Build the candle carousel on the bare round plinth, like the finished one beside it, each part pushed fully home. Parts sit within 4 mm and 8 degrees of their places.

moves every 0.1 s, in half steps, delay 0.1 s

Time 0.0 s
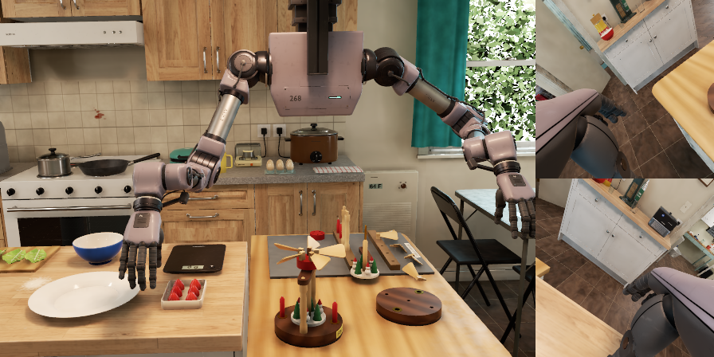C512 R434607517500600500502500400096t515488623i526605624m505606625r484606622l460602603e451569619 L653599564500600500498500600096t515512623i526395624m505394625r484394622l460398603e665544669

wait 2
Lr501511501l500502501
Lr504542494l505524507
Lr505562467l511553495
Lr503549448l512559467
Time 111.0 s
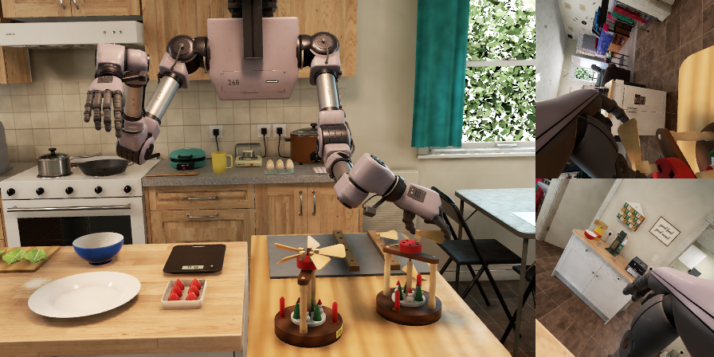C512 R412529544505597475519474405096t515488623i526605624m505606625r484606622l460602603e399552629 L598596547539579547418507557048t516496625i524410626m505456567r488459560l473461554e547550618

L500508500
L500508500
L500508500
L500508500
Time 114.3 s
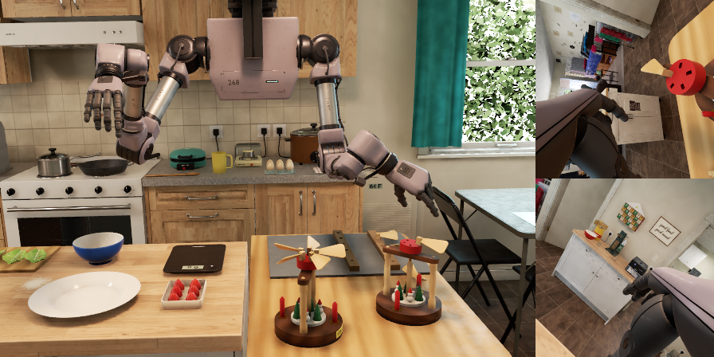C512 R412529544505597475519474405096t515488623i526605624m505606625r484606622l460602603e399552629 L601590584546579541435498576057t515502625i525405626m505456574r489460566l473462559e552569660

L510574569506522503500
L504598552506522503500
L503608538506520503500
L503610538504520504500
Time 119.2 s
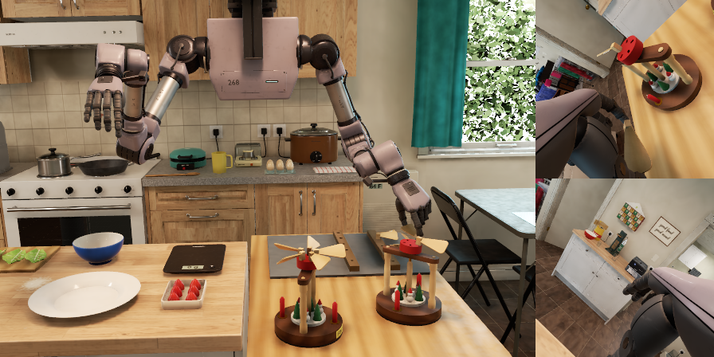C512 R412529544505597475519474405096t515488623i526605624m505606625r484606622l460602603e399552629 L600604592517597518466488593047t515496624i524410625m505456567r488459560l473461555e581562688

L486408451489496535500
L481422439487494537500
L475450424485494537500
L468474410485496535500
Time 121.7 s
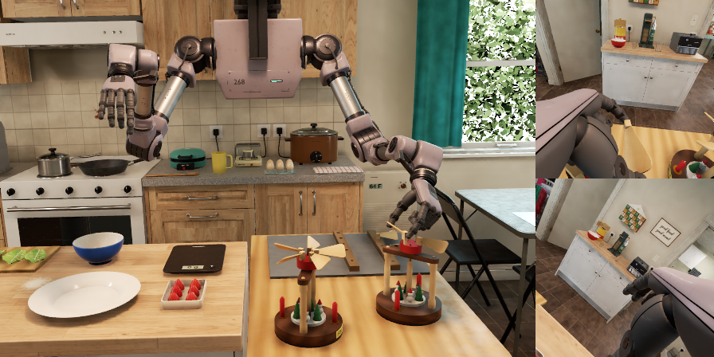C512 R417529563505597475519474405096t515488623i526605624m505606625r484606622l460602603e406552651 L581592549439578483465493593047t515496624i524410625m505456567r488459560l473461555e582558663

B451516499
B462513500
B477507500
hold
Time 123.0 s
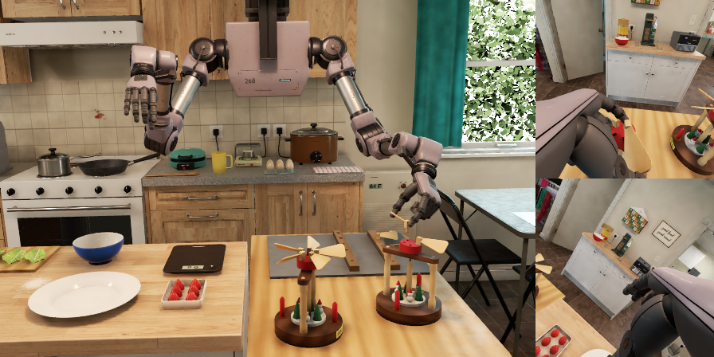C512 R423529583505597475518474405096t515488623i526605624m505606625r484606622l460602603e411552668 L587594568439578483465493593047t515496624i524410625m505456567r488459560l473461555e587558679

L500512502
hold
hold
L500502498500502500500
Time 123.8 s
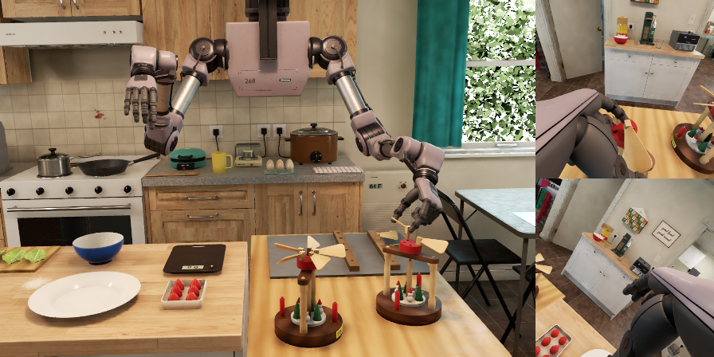C512 R423529583505597475518474405096t515488623i526605624m505606625r484606622l460602603e411552668 L588597567439577483466493594047t515496624i524410625m505456567r488459560l473461555e587557678

L500510500
L500508500
L500508500
hold
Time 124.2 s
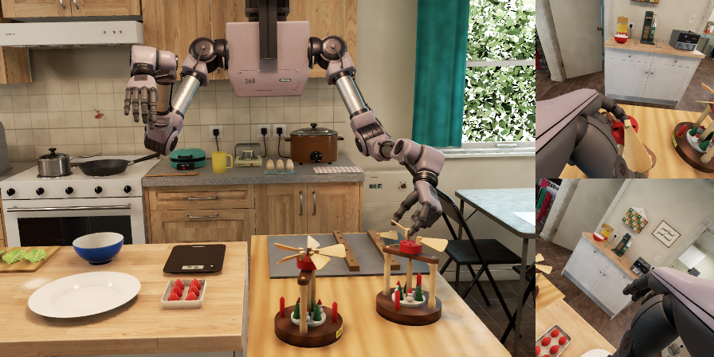C512 R423529583505597475518474405096t515488623i526605624m505606625r484606622l460602603e411552668 L588599568439577483466493594047t515496624i524410625m505456567r488459560l473461555e587558677

hold
hold
L498504502500500498500
L498510502498500498500
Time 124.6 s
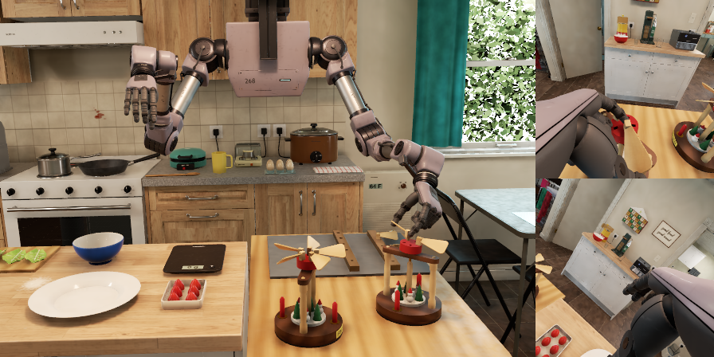C512 R423529583505597475518474405096t515488623i526605624m505606625r484606622l460602603e411552668 L588600568439577483466493594047t515496624i524410625m505456567r488459560l473461555e586558677

L498514502498500496500
L498514500498500496500
L498508500
hold
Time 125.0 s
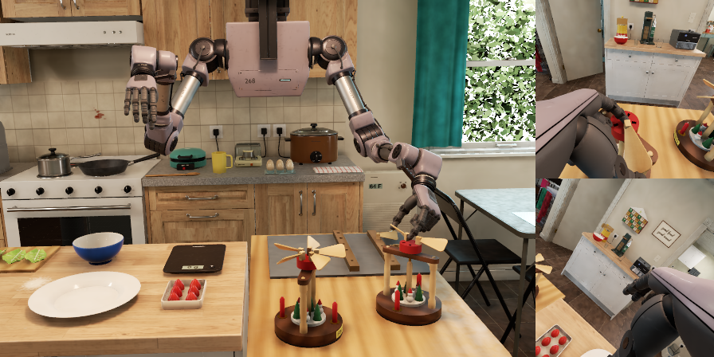C512 R423529583505597475518474405096t515488623i526605624m505606625r484606622l460602603e411552668 L587602568440578482466495594047t515496624i524410625m505456567r488459560l473461555e585558678

hold
hold
Lt501496500i499504500l500500499
Lt501499500i500501500l500500499
Lt500501500i500499500l500500501
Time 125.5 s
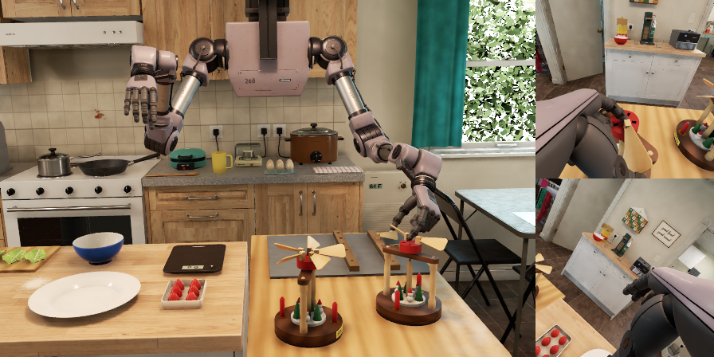C512 R423529583505597475518474405096t515488623i526605624m505606625r484606622l460602603e411552668 L587602568440578482466495594048t515496624i524410625m505456567r488459560l473461554e585558678

Ll500500501
Lt500501500i500499500
Lt500501500i500499500
Lt500503500i500497500
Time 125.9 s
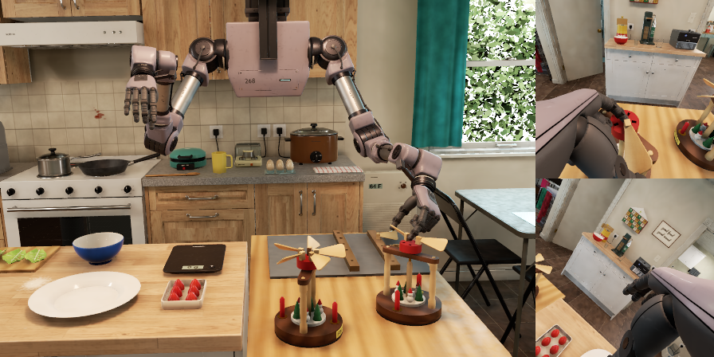C512 R423529583505597475518474405096t515488623i526605624m505606625r484606622l460602603e411552668 L587602568440578482466495594050t515497624i525408625m505456567r488459560l473461555e585558678

Lt500504500i500497500
Lm500500503r500501503l500501502
Lm500500505r500501504l500501503
L500498500i500501500m500500505r500500504l500501503
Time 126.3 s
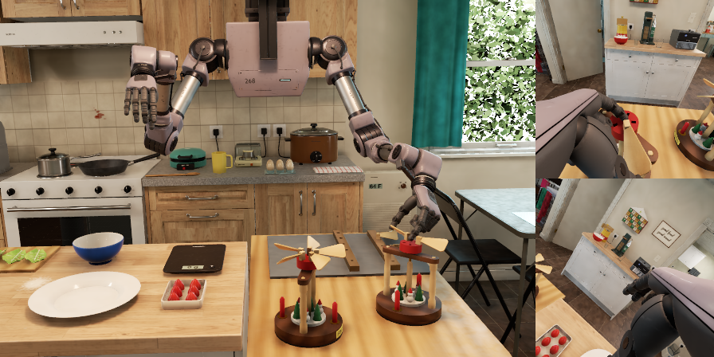C512 R423529583505597475518474405096t515488623i526605624m505606625r484606622l460602603e411552668 L587602568440578482466495594055t515501624i525405625m505457570r489460563l473462557e585558678

L504490502m500500504r500500503l500500502
L508478501
L514460503l500500501
L517452511
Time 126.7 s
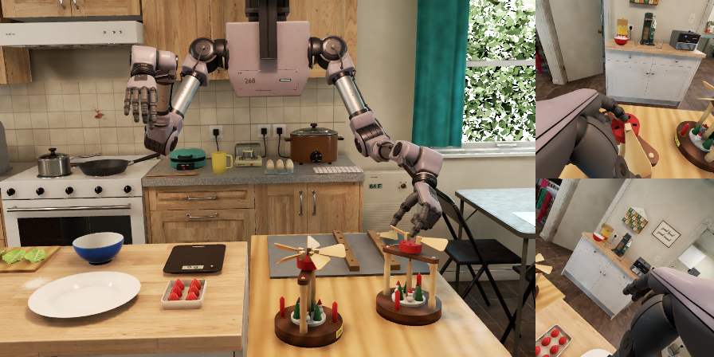C512 R423529583505597475518474405096t515488623i526605624m505606625r484606622l460602603e411552668 L589598568440578482466495594055t515501624i525406625m505457574r489460566l473462559e587558679

L514478545501500494500
L507516582503500488500t500497500i500504500
L501540604505502486500t500493500i499507500
L503540606507502483500t500491500i499509500
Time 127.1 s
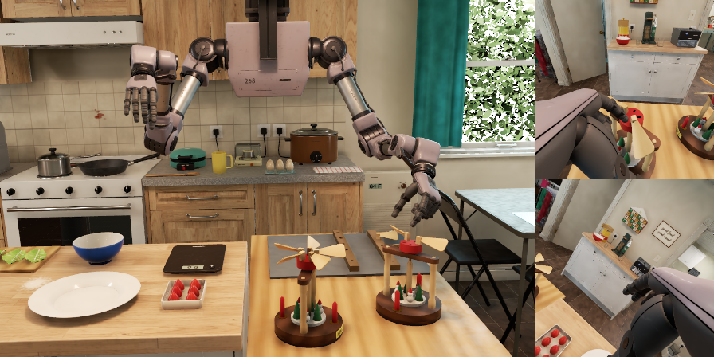C512 R423529583505597475518474405096t515488623i526605624m505606625r484606622l460602603e411552668 L591598582446583484465496594050t515498624i524410625m505457574r489460566l473462559e592561693

L505538602507502483500t500489500i499510500
L503540602505502486500t500489500i499511500
L503542604505502486500t500489500i499511500
L503540604505502484500t500491500i499511500
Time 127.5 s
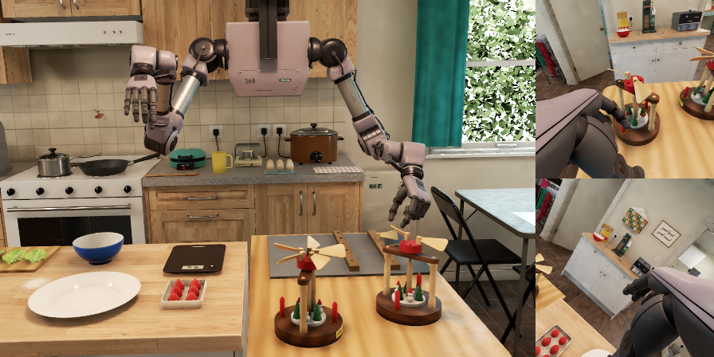C512 R423529583505597475518474405096t515488623i526605624m505606625r484606622l460602603e411552668 L592607604456589488466496594030t515485624i523424625m505457574r489460566l473462559e595562715

L502538600505502484500t500492500i499510500
L503540604507502483500t500493500i499510500
L503540604507502485500t500491500i500504500
L502538600505502486500t500498500
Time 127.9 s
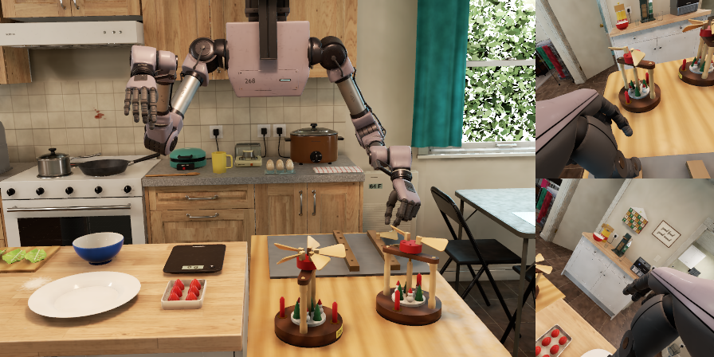C512 R423529583505597475518474405096t515488623i526605624m505606625r484606622l460602603e411552668 L593615625467594491467497594014t515475624i522435625m505457574r489460566l473462559e595559734

L503540604505502484500t500497499i499505499m500500499r500500499l500500499
L503540602505500484500t499500500i500501500m500500501r500500501l500500501
L503542604505500484500t500497500i500501500r500500501l500500501
L503540602505502486500t500500501m500500501l500500501
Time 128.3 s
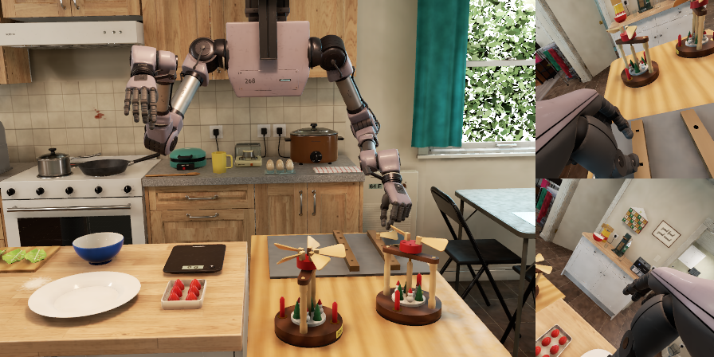C512 R423529583505597475518474405096t515488623i526605624m505606625r484606622l460602603e411552668 L594623647479598494467498594011t515473624i522437625m505457575r489460566l473462560e592553751

L503540604507502483500t501496499i500504499m500500498r500500498l500500498
L502540600505502484500t500498500i500500501m500500499r500500499l500500499
L503542604505502484500t500496500i500502500
L502538596505502486500t500501501i500498501m500500501r500500501l500500501
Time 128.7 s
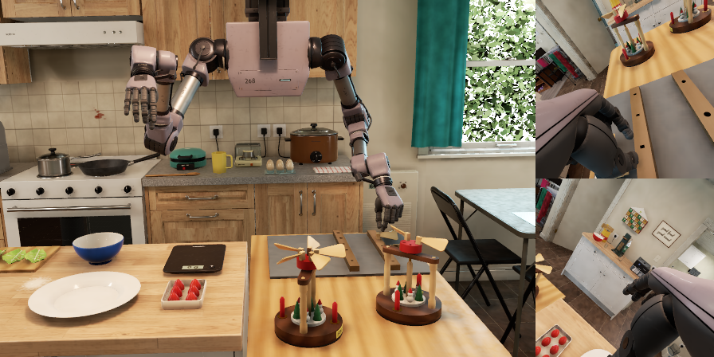C512 R423529583505597475518474405096t515488623i526605624m505606625r484606622l460602603e411552668 L595631668490599498468498595007t515470624i522438626m505457574r489460565l473462559e586547765

L501524562t500501500i500499500
L500510524502500496500t500501500
L502500500
hold
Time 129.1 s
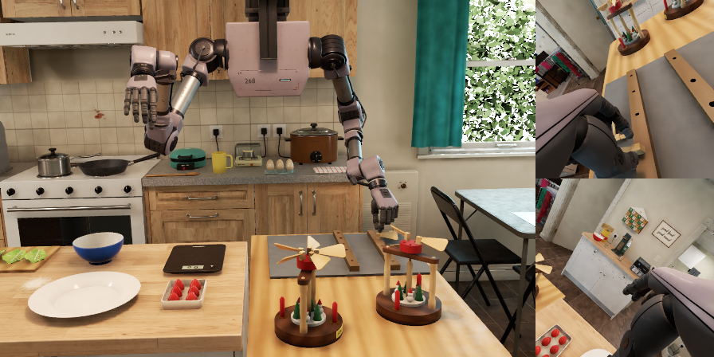C512 R423529582505597475518474405096t515488623i526605624m505606625r484606622l460602603e411552668 L595634676495600500468498595008t515470624i522437626m505457574r489460566l473462560e584544769

L500502500
L500512498500498500500
L500524498t500498500i500502500
L498526498500498500500t500495500i500505500
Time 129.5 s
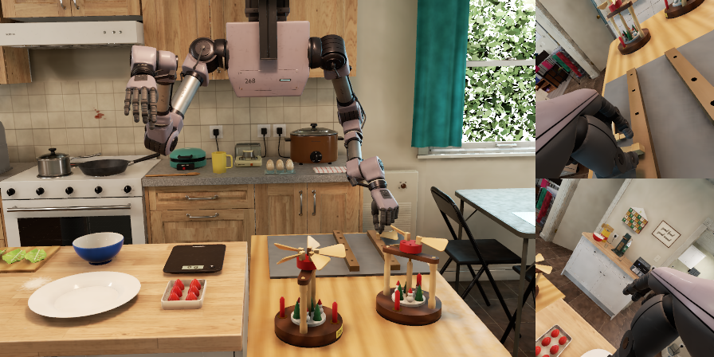C512 R423529583505597475518474405096t515488623i526605624m505606625r484606622l460602603e411552668 L595637676495600500467498595008t515470624i522438626m505457574r489460566l473462560e582546768

L500520498t500495500
L500510500t500495500i500505500
Lt500496500i500505500
Lt500499500i500506500
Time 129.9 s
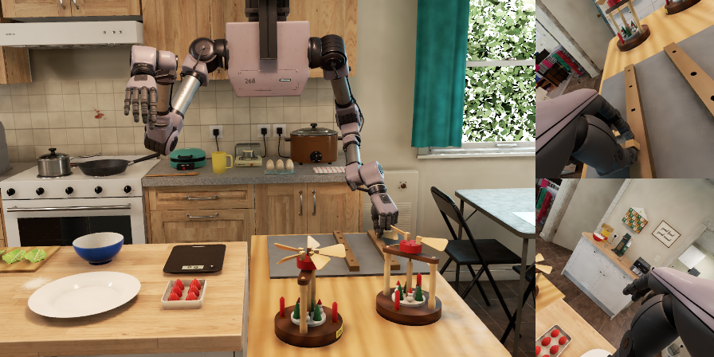C512 R423529583505597475518474405096t515488623i526605624m505606625r484606622l460602603e411552668 L595640676495600500467498594000t515465625i521443626m505457574r489460566l473462560e581547767

Lt501496499i500505498m500500499
Lt501491497i499509496m500500497r500500497l500500498
Lt501486495i499511494
L500494500m500500497r500500497l500500497
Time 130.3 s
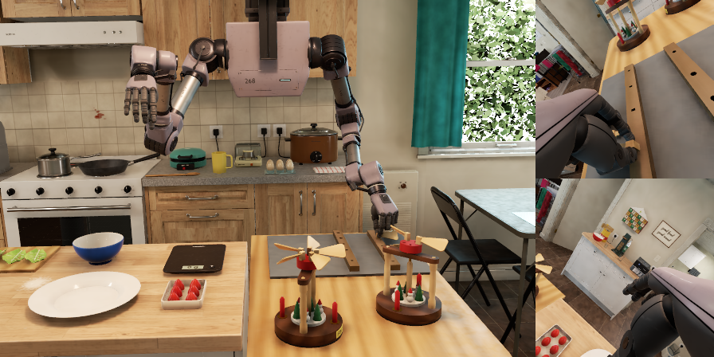C512 R423529583505597475518474405096t515488623i526605624m505606625r484606622l460602603e411552668 L595640676495600500467498594000t515464624i521445625m505457572r489460564l473462558e581547767

L500488500t502487496i499513495m500500497r500500497
L502480500m500500497r500500497l500500498
L502476500m500500497r500500497l500500498
L500472500
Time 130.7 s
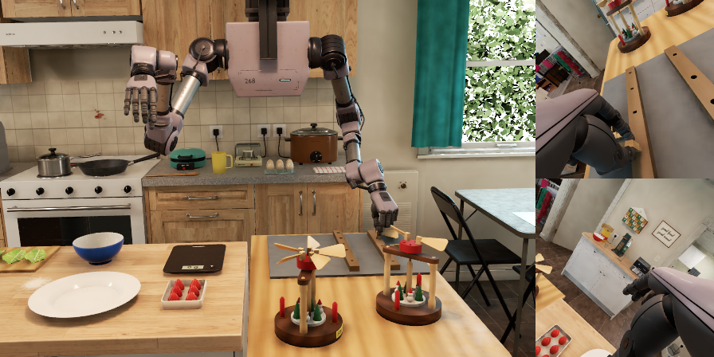C512 R423529583505597475518474405096t515488623i526605624m505606625r484606622l460602603e411552668 L595636676495600500467498594000t514463624i521445626m505456568r489460560l473462555e582545768

L500472500m500500497r500499497l500500498
L500482500
Lm500500497r500499498l500499498
hold
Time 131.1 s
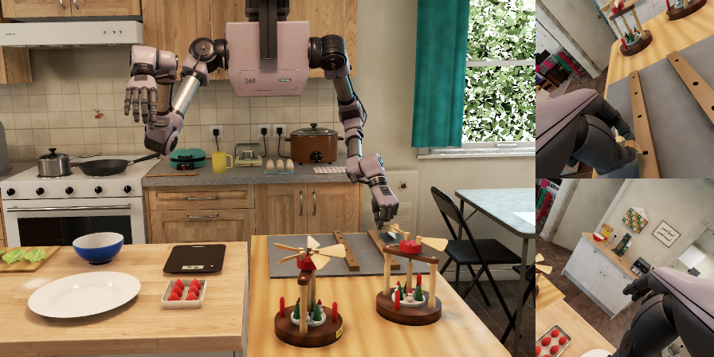C512 R423529583505597475518474405096t515488623i526605624m505606625r484606622l460602603e411552668 L595632676495600500467498594000t514463624i521445626m505456565r488459557l473462553e584543769

Lm500499498r500499499l500499498
L499498494
L499486460498494500500
L499472420498486498500t504488496r500499499l500499499
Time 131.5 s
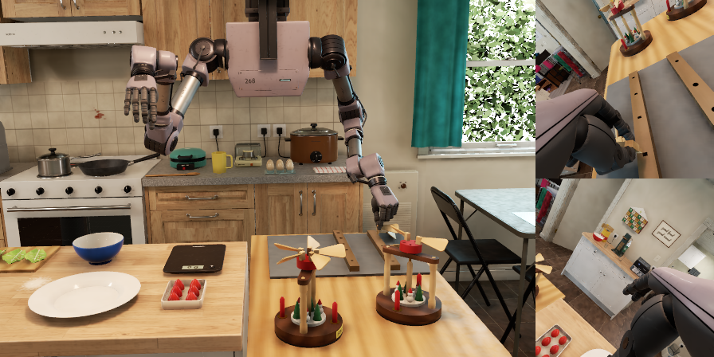C512 R423529583505597475518474405096t515488623i526605624m505606625r484606622l460602603e411552668 L595631673495600499466499594000t514463624i521445626m505455563r488458556l473461551e584545768

L497464396500482498500
L497464396500482500500
L498464400498484500500
L498464400498484498500
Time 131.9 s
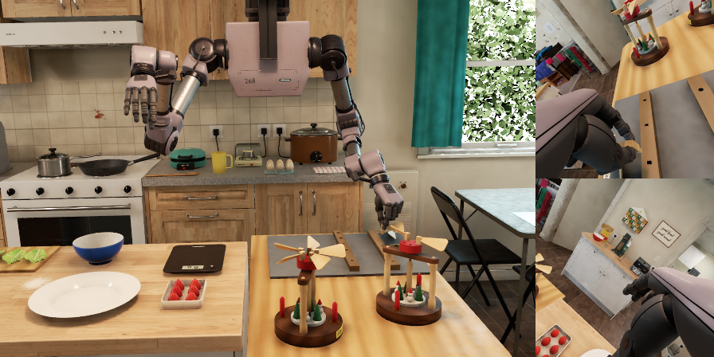C512 R423529583505597475518474405096t515488623i526605624m505606625r484606622l460602603e411552668 L595624652495600498454500589000t514463624i521445626m505455563r488457555l472460551e579557754

L497464398500484498500
L497464394500482498500
L497464398498482498500
L498466400498484500500
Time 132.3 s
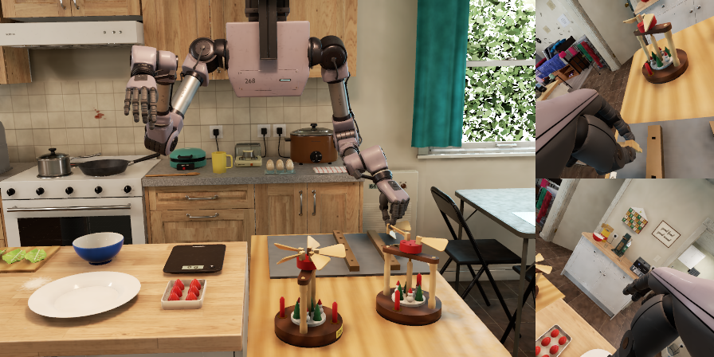C512 R423529583505597475518474405096t515488623i526605624m505606625r484606622l460602603e411552668 L594617631496600496444501583000t514463624i521445626m505455563r488457555l472460551e572567734

L497464398498484500500
L499464398500482498500
L497464396500482498500
L497464396498484498500
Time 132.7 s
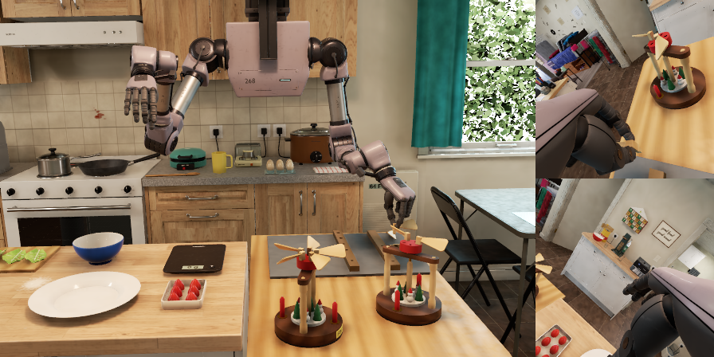C512 R423529583505597475518474405096t515488623i526605624m505606625r484606622l460602603e411552668 L594609609497600496434501575000t514463624i521445626m505455563r488457555l472460551e566570710

L497462396498484498500
L497464398500482498500
L497464396500482498500
L497464398498482498500
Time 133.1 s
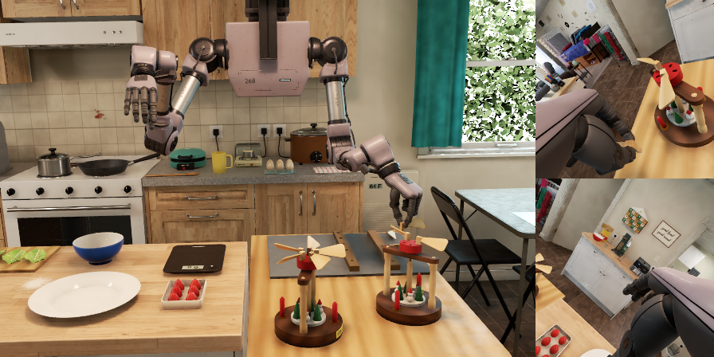C512 R423529582505597475518474405096t515488623i526605624m505606625r484606622l460602603e411552668 L594602588498600495425502566000t514463624i521445626m505455563r488457555l472460551e561567686

L497464398498484498500t505487496i499514494
L498464400498484498500
L498466400498484498500
L498472406498484498500
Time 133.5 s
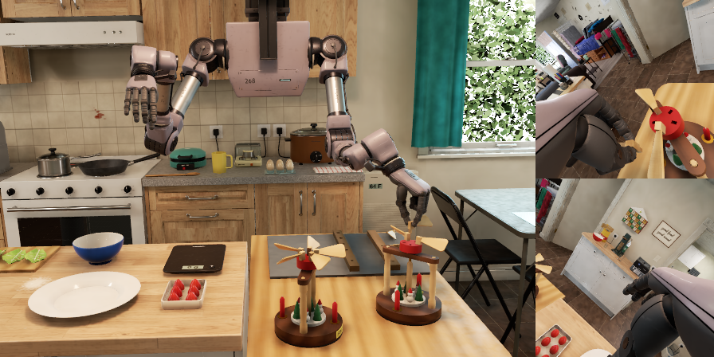C512 R423529583505597475518474405096t515488623i526605624m505606625r484606622l460602603e411552668 L593595566500600494418504557000t515463624i521445626m505455563r488457555l472460551e559556663

L499494438
L498516474500496500500
L498522498500498500500
L500510500
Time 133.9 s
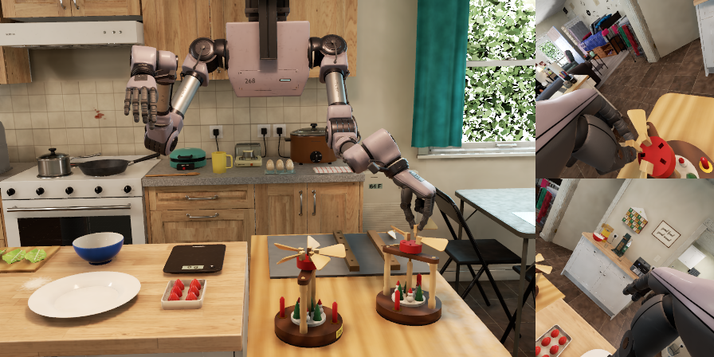C512 R423529583505597475518474405096t515488623i526605624m505606625r484606622l460602603e411552668 L593595558501600494415504553000t515463624i521445626m505455563r488457555l472460551e558549655

hold
hold
L502502504500504500500
L502504506502508502500
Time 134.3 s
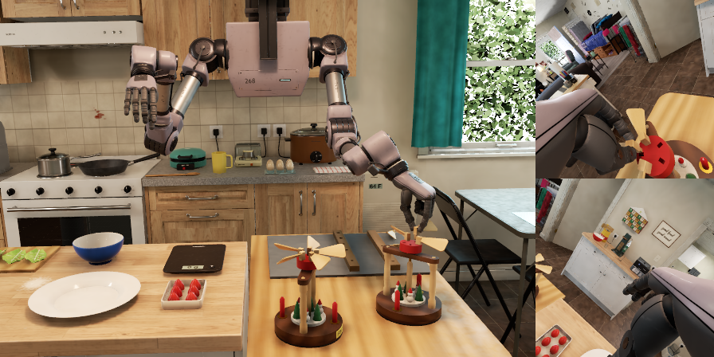C512 R423529583505597475518474405096t515488623i526605624m505606625r484606622l460602603e411552668 L593596558501600493415504553000t515463624i521445626m505455563r488457555l472460551e558549655

L502506504
L500506500
L500504500
L500506500
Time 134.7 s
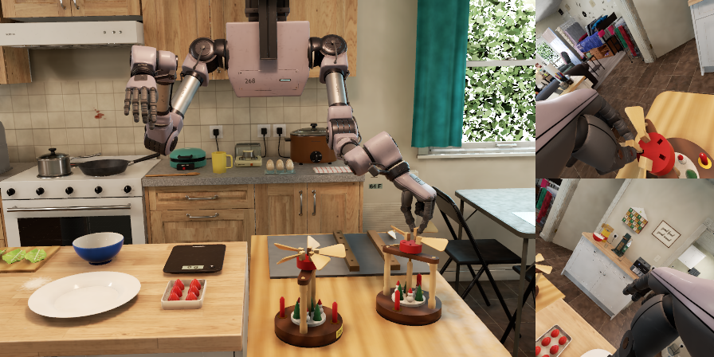C512 R423529583505597475518474405096t515488623i526605624m505606625r484606622l460602603e411552668 L593597558500600494417503555000t515463624i521445626m505455563r488457555l472460551e559550656

L500506500
L500506500
L500508500
L500508500
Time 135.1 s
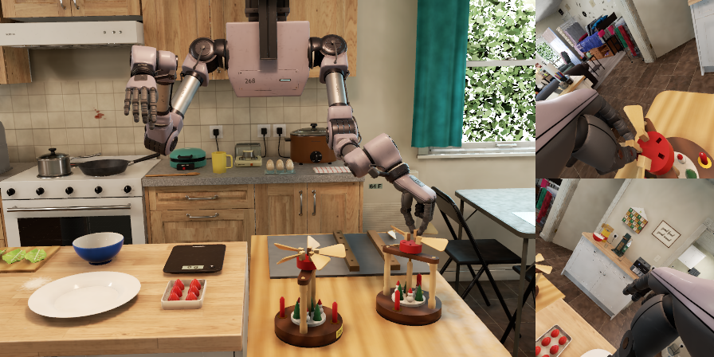C512 R423529583505597475518474405096t515488623i526605624m505606625r484606622l460602603e411552668 L593598558500600494417503555000t515463624i521445626m505455563r488457555l472460551e559550656

L500504500
hold
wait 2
L500504500500502498500
L498508500502502496500
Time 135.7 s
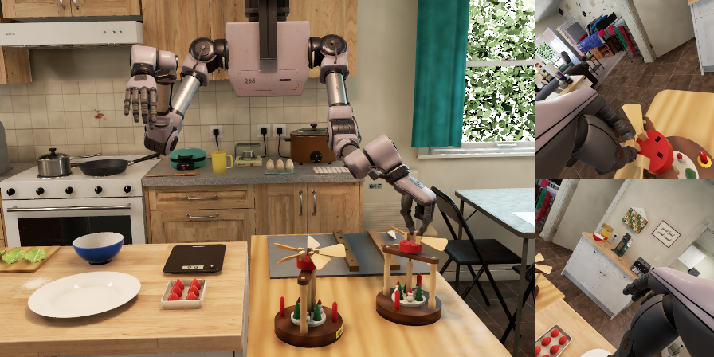C512 R423529583505597475518474405096t515488623i526605624m505606625r484606622l460602603e411552668 L593599558500600494417503555000t515463624i521445626m505455563r488457555l472460551e559550656

L496510500503502494500
L498508498
hold
L500502500500500498500
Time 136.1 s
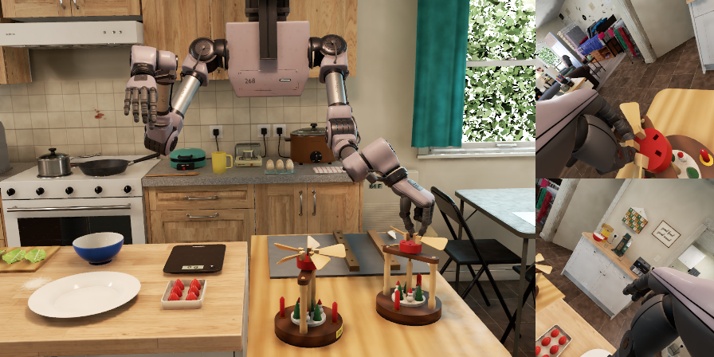C512 R423529583505597475518474405096t515488623i526605624m505606625r484606622l460602603e411552668 L593601558503600496418505557000t515463624i521445625m505455563r488457555l472460551e558549655

hold
hold
hold
Lt503490497i499510496
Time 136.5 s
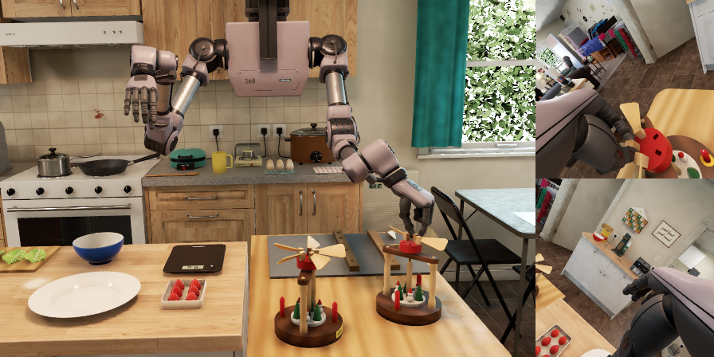C512 R423529583505597475518474405096t515488623i526605624m505606625r484606622l460602603e411552668 L593601558504600495418506557000t515463624i521445625m505455563r488457555l472460551e558549655

Lt501497499i500503499
Lt500501500i500499500
hold
Lt500501500
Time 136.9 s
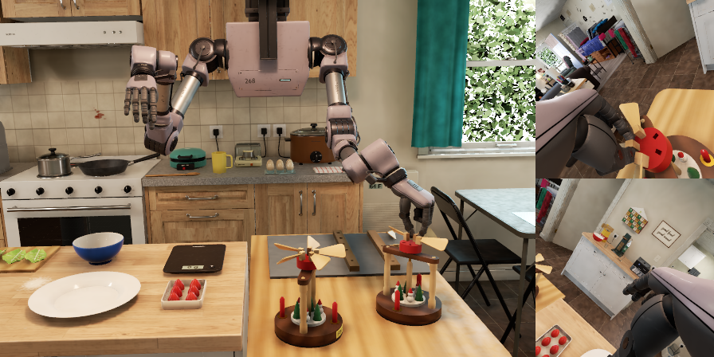C512 R423529583505597475518474405096t515488623i526605624m505606625r484606622l460602603e411552668 L593601558504600495418506557001t515465624i521443626m505455563r488457555l472460551e558549655

Li500499500
Lt500503500i500497500
Lt500504500i500496500
Li500498500
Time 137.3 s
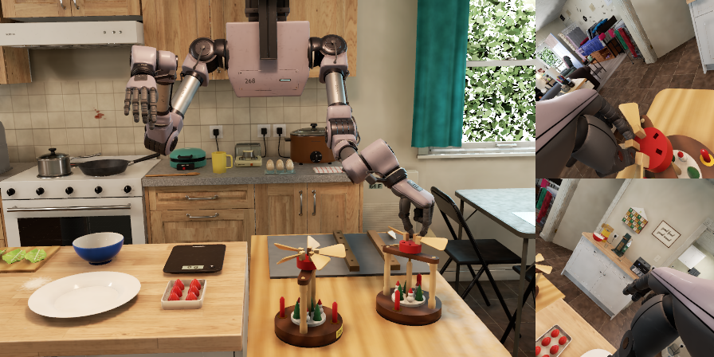C512 R423529583505597475518474405096t515488623i526605624m505606625r484606622l460602603e411552668 L593601558504600496418506557005t514468624i522440626m505455563r488457555l472460551e558549655

L500500500t500501500i500499500m500500501r500500501
hold
L500494500
L500484502
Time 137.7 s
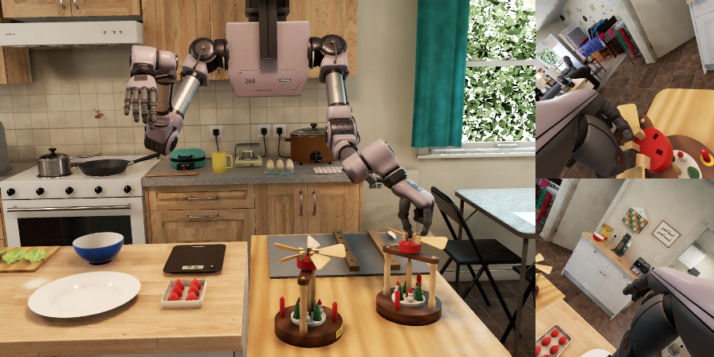C512 R423529583505597475518474405096t515488623i526605624m505606625r484606622l460602603e411552668 L593600558504600495418506557006t514469624i522439626m505455564r488457556l472460551e558549655

L500468502m500501504r500502503l500501503
L506458501500502502500m500501507r500501505l500501504
L546462500497508510500m500501507r500501505l500501505
L589478503492514519500t500501500i500498500m500500505r500501505l500501505
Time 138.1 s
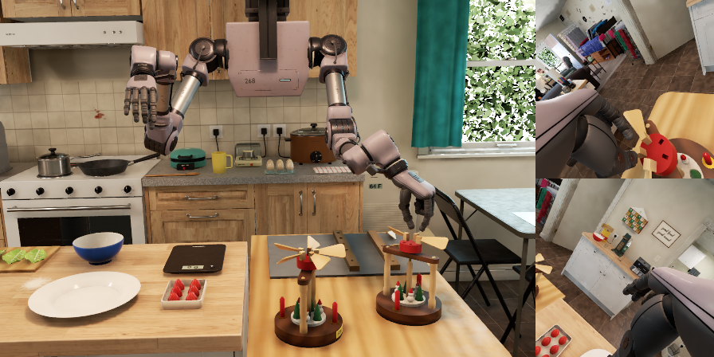C512 R423529582505597475518474405096t515488623i526605624m505606625r484606622l460602603e411552668 L596593559501600495419504558006t514469624i522439626m505457570r488458561l473461555e560550656

L613486510488520523500t501504500i501495500m500500503r500501504l500501504
L608492519486524525500t501508500i501492500m500500502r500501503l500501503
L594510538488524527500t500510500i501490500
L575530554490524529500t500511500i501489500m500500501r500500501
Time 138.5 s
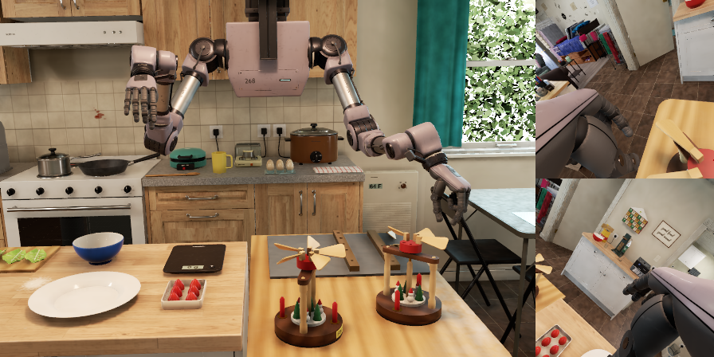C512 R423529582505597475518474405096t515488623i526605624m505606625r484606622l460602603e411552668 L617592563482598487429496570017t515476624i522431626m505457574r489460565l473463559e582551664

L554552570492524529500t500511500i501489500r500500501
L539562579492526527500t500511500i501489500
L526566588492526523500t500511500i501489500
L518564593490526521500t500511500i501489500
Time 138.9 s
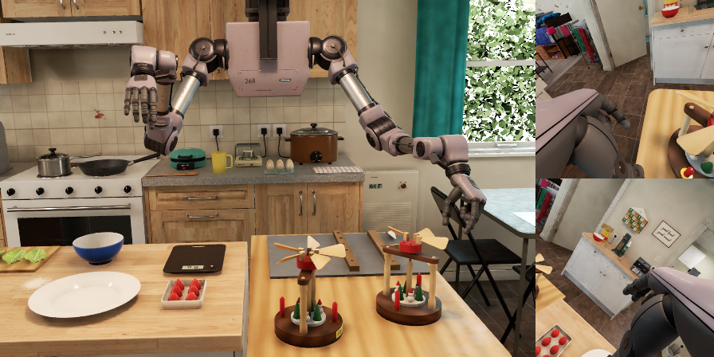C512 R423529583505597475518474405096t515488623i526605624m505606625r484606622l460602603e411552668 L625604578462592487445489583038t515490624i524417626m505457574r489460566l473463559e599553681

L510560595490526521500t500511500i501490500
L502556600488526519500t500510500i501492500
L494548601487524517500t500506500
L489544603489524517500
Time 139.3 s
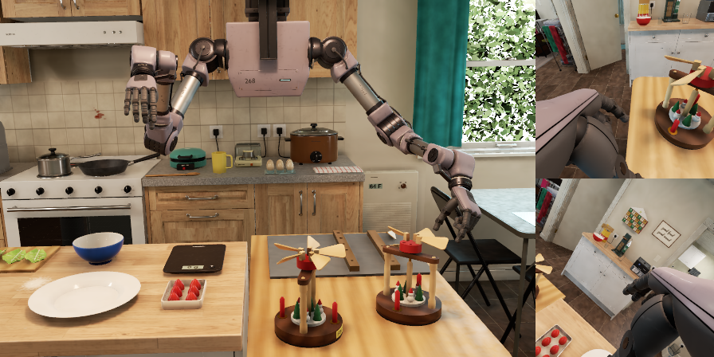C512 R423529583505597475518474405096t515488623i526605624m505606625r484606622l460602603e411552668 L625615598449585488462490592056t515502624i525406626m505457574r489460566l473463559e610551699

L481542604491522517500
L475538603493520517500
L469540605495520516500
L469538603495518514500
